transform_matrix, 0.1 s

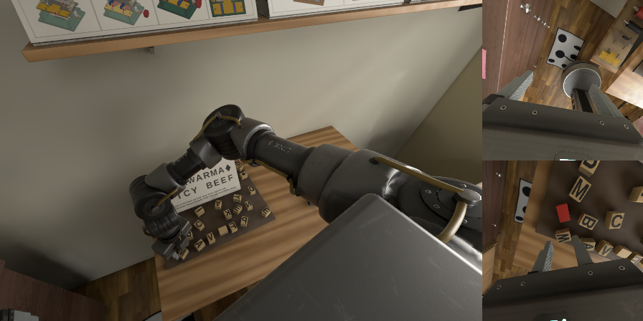R 426 -21 62, -1 0 -100, 45 -89 0, 38. L 399 346 203, 0 0 -100, 0 -100 0, 110. Base. Head -35 47. Camera 115 -44 744, 56 -39 -73, -57 -82 0
right matrix: 0.894 0.449 -0.008 0.426 0.449 -0.894 0.000 -0.021 -0.007 -0.003 -1.000 0.062; gripper: 0.038
left matrix: 1.000 0.000 0.000 0.399 0.000 -1.000 -0.001 0.346 0.000 0.001 -1.000 0.203; gripper: 0.110
base: 0.000 0.000 0.000
head: -0.609 0.823

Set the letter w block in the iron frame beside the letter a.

right matrix: 0.893 0.449 -0.005 0.426 0.449 -0.893 0.003 -0.022 -0.004 -0.005 -1.000 0.057
left matrix: 1.000 0.000 0.000 0.399 0.000 -1.000 0.000 0.345 0.000 0.000 -1.000 0.204
